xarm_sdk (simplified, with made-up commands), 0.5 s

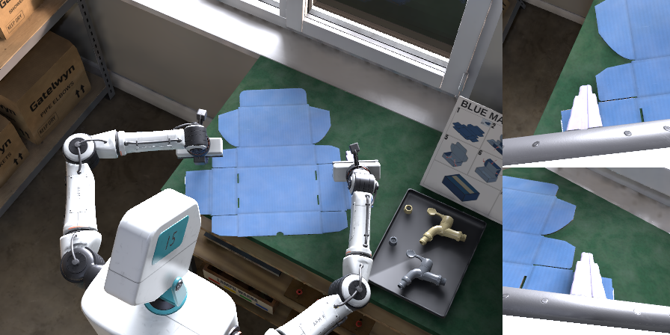R 785 -138 765, 65 40 -64, 52 -85 0, 0. L 564 240 764, 29 18 -94, 52 -85 0, 0. Base. Camera -314 -509 2549, 44 29 -85, 50 -86 -3
right.set_servo_cartesian([785.0, -138.1, 765.5, -180.0, -50.0, 31.5])
right.set_gripper_position(0)
left.set_servo_cartesian([564.0, 239.7, 763.9, 179.9, -20.1, 31.6])
left.set_gripper_position(0)
base.move(0.0, 0.0, 0.0)

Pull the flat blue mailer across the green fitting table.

right.set_servo_cartesian([785.0, -138.3, 752.6, -180.0, -50.0, 31.5])
right.set_gripper_position(2)
left.set_servo_cartesian([563.5, 240.0, 751.1, 179.9, -20.0, 31.6])
